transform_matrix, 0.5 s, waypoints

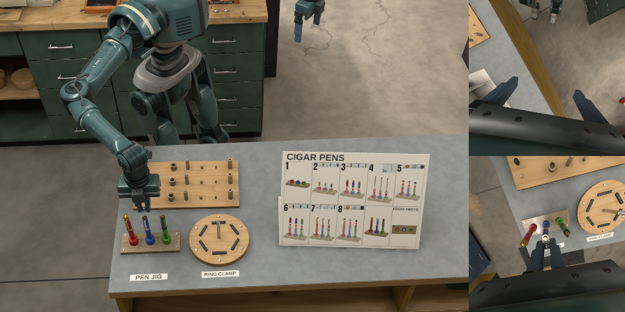R 411 -614 185, 0 0 -100, 80 61 0, 13. L 479 149 375, 0 0 -100, 0 100 0, 110. Base. Camera 1190 -1234 1441, -40 54 -74, 81 58 -1
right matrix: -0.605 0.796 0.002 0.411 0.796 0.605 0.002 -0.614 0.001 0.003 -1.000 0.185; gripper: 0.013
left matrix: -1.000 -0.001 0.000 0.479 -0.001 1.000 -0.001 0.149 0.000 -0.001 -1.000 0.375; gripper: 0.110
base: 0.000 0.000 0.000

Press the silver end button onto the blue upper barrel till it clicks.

right matrix: -0.603 0.797 0.006 0.411 0.797 0.603 -0.003 -0.620 -0.006 0.003 -1.000 0.175; gripper: 0.000
